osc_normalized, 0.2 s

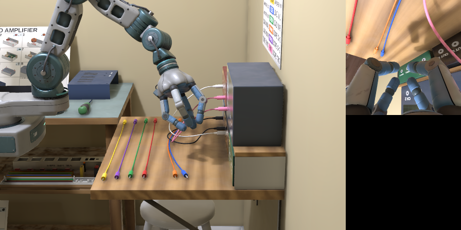R 657 -148 119, 37 -47 -80, 91 -1 42, 29, tips 0 -24 157, 24 0 157, 0 24 158, -24 0 158. Base. Camera 670 -1697 604, -4 96 -29, 100 3 -2

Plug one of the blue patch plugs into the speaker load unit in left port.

[-0.039, -0.233, -0.062, -0.003, -0.008, -0.241, 0.64, 0.000, 0.000, 0.000, 0.000, 0.000, 0.000, 0.000, 0.000, 0.000, 0.000, 0.000, 0.000, 0.000, 0.000, 0.000]
